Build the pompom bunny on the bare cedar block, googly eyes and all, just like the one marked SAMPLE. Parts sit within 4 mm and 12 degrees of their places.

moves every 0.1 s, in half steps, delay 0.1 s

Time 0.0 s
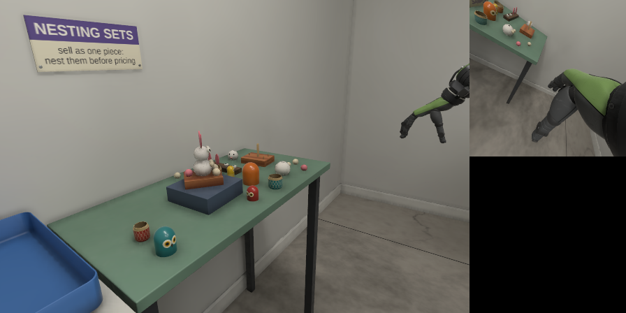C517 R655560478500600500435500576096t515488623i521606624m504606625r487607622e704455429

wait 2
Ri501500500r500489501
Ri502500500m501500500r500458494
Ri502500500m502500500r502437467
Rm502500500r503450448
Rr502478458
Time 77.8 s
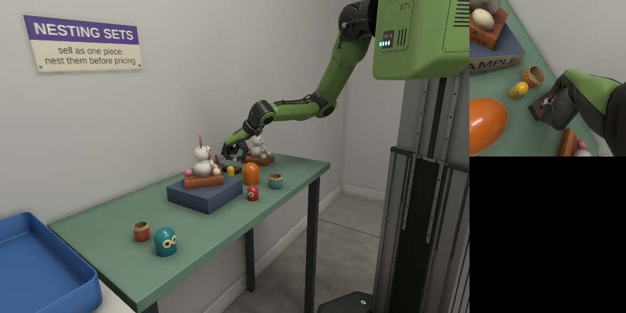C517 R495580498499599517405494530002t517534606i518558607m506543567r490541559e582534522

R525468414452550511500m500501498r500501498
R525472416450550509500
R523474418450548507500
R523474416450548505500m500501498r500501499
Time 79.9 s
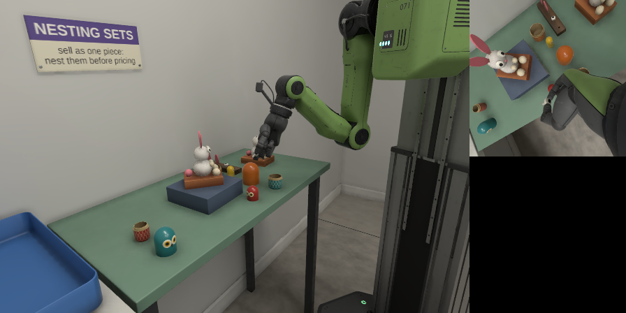C517 R509558437456559432492573568003t518534606i518558607m506545562r490543556e591553471

R502498502 B500500457
B500500448
R500500502 B500500439
B500500432
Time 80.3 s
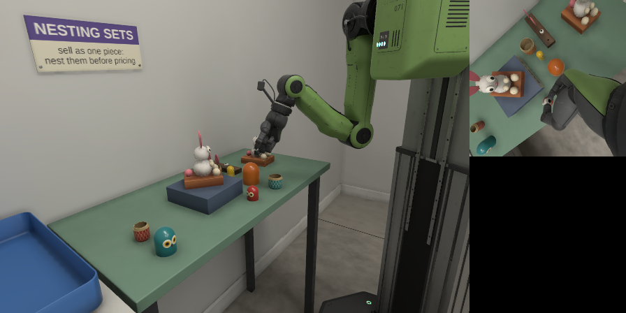C517 R511558451448559438501572569003t518534606i518558607m506545562r490543556e596553475

B500500427
B500500424
B500500422
B500500422
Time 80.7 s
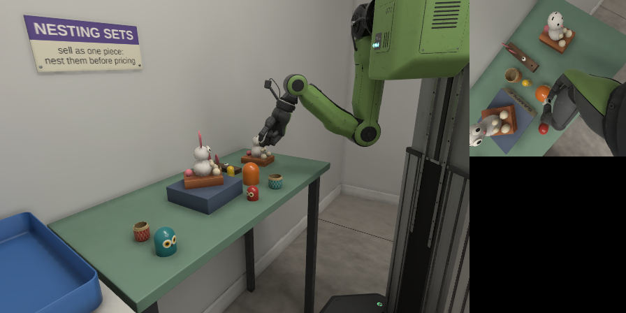C517 R517558476436559451516572567003t518534606i518558607m506545562r490543556e605553480

R500500500500502500500 B500500424
B500500427
B500500431
B500500439
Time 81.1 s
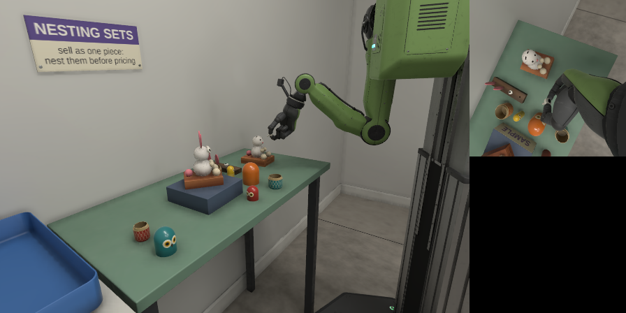C517 R529558499426559468531573561003t518534606i518558607m506545562r490543556e616553482

B500500447
B500500456
B500500465
B500500476
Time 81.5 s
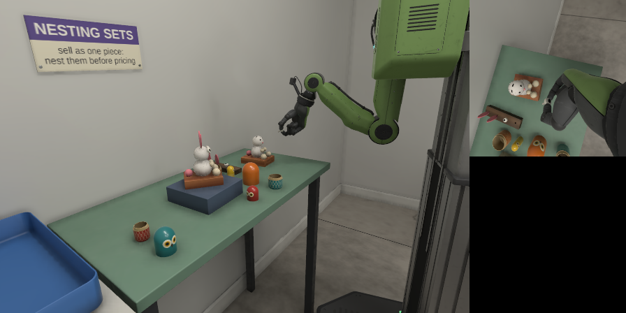C517 R541558514422559481541573555003t518534606i518558607m506545562r490543556e623553483

R499500499500498500500 B500500488
hold
hold
hold
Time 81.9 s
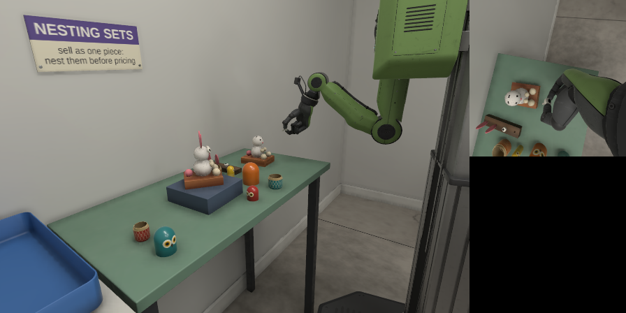C517 R544558517421559484543573554003t518534606i518558607m506545562r490543556e626553483

hold
hold
R493504507500502500500
R484508515
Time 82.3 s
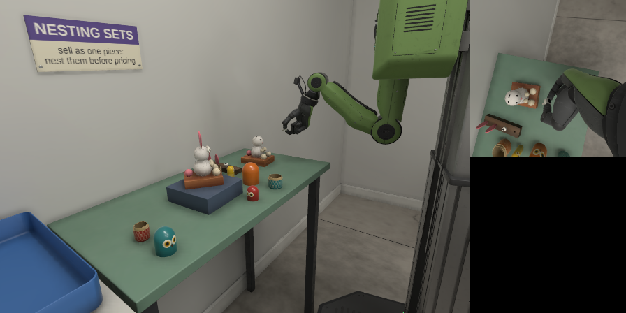C517 R544558517421559484543573554003t518534606i518558607m506545562r490543556e625553483

R472514524501504499500
R463520534501506499500
R457524540501506501500
R457524537501506501500
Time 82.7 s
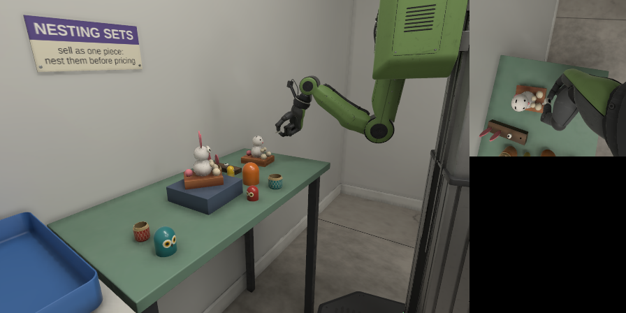C517 R537562524421560487545572552003t518534606i518558607m506545562r490543556e621552487

R461520527500504500500
R465516517497502500500
R473514508
R484508502
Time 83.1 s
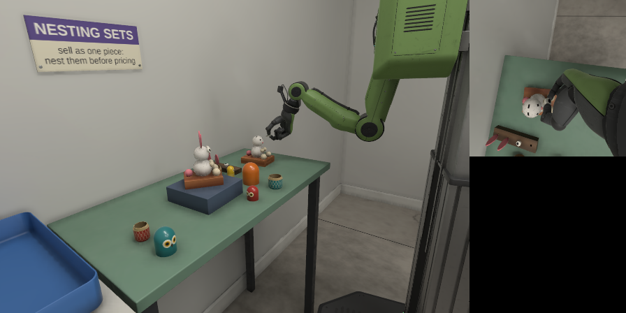C517 R529566529420559489547572551003t518534606i518558607m506545562r490543556e615551490

R493504502
R497500500
hold
hold
R500500500500502500500
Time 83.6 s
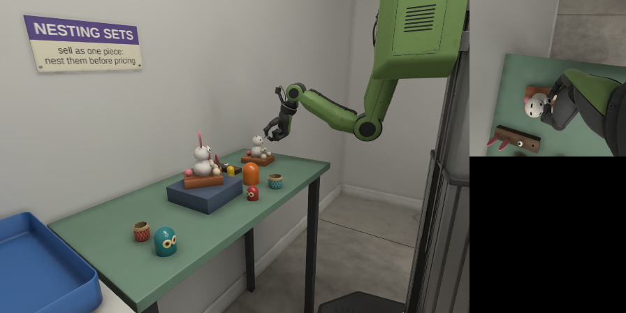C517 R527567529420559488546573551003t518534606i518558607m506545562r490543556e614551491

R499502499497504500500
R496502499496506502500
R493502499
R492504500499502501500
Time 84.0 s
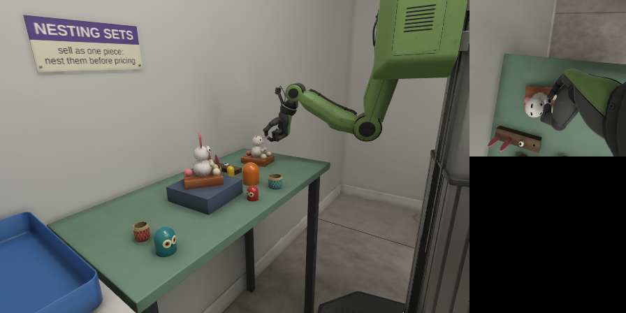C517 R527567529419558489547574548003t518534606i518558607m506545562r490543556e613551490

R492504500
R493504502
hold
hold
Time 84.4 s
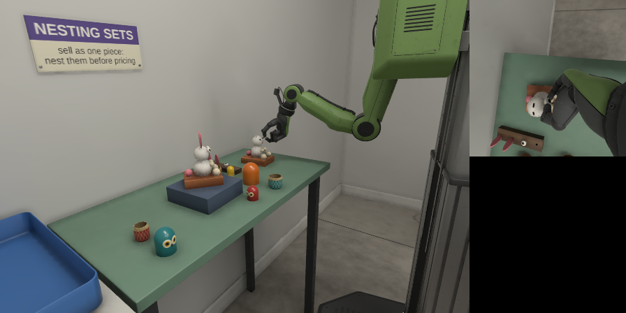C517 R525568529419558490547575547003t518534606i518558607m506545562r490543556e612551490

R499500499
hold
hold
hold
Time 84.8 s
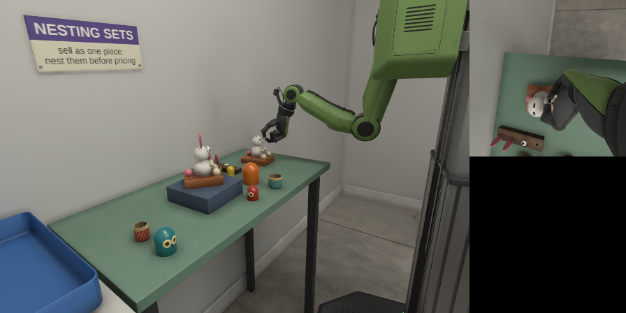C517 R525568529419558490547575547003t518534606i518558607m506545562r490543556e612551490

hold
R497502500
R492504500499500499500
R492504500
R494502500
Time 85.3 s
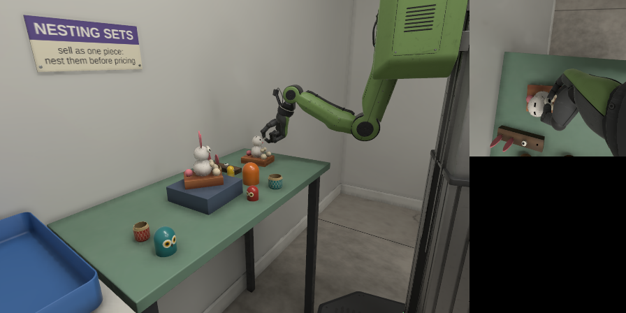C517 R524569529419558489547575547003t518534606i518558607m506545562r490543556e611551490

Rt500507497i502492496
hold
hold
hold
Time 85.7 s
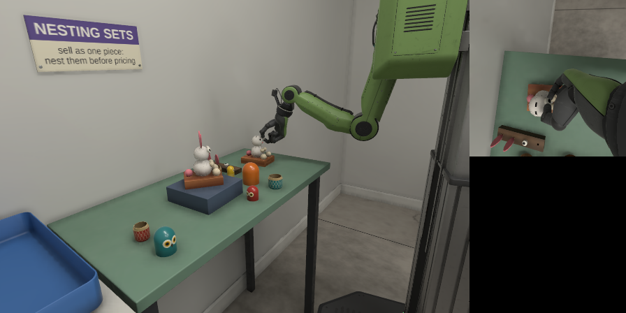C517 R523569529419558489547575547003t517534606i519558608m506545562r490543556e610551490

Rt501506497i501494496
Rt500502499i500497499
Rt500499500i500501500
Rt500498500i500502500
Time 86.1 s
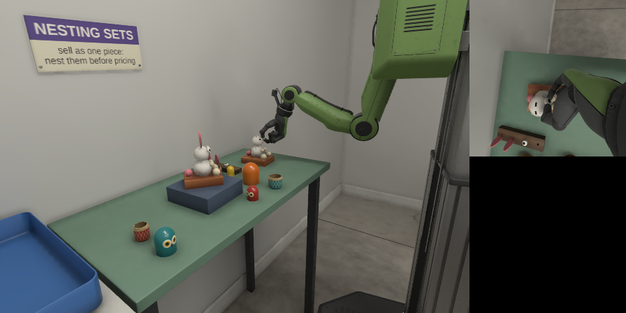C517 R523569529419558489547575547003t517534606i519559607m506545562r490543556e610551490

Rt500496501i500503500
Rt500496501i500503500
Rt500497500
Rt500499499i499503500m500499505r500498504
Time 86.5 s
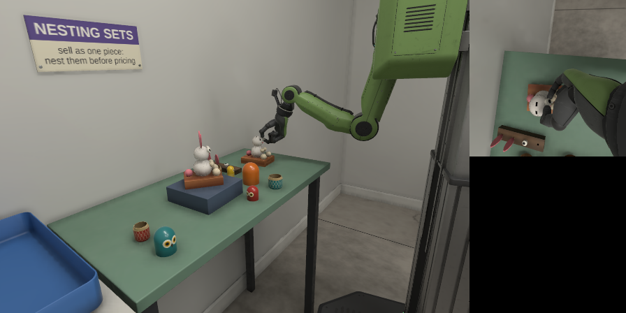C517 R523569529419558489547575547009t517530607i519562608m506545562r490543556e610551490

Rm500498507r500497506
R507496498m500499508r500497507
R517492499501500501500i499501500m500500506r500499506
R535488500504500498500i499500500m500500505
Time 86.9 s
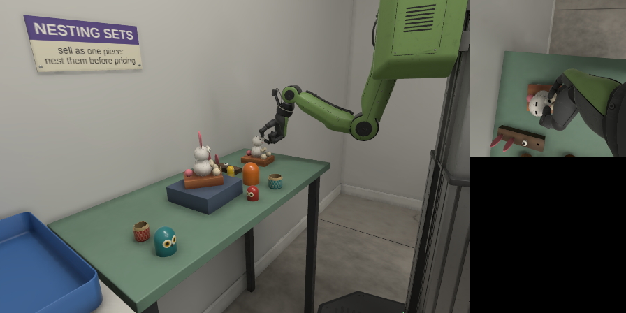C517 R524568529419558489547575547010t517529606i518565608m506543569r490540562e611551490

R552488500505498494500
R571496503509494487500r500501501
R587504507511490480500
R595508510512488476500
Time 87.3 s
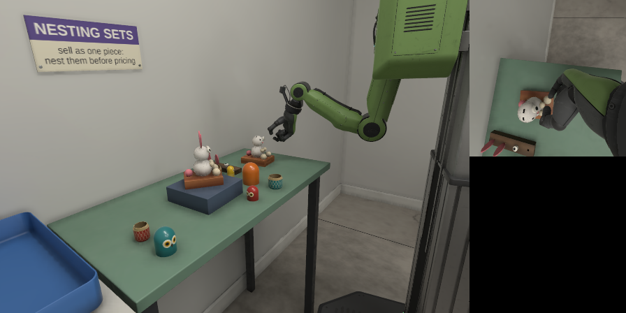C517 R535567529422562491550570551010t517529606i517565608m506543574r490540565e619552491

R597510511512488473500
R597512511512486470500
R597512511512484470500
R595512510510484469500
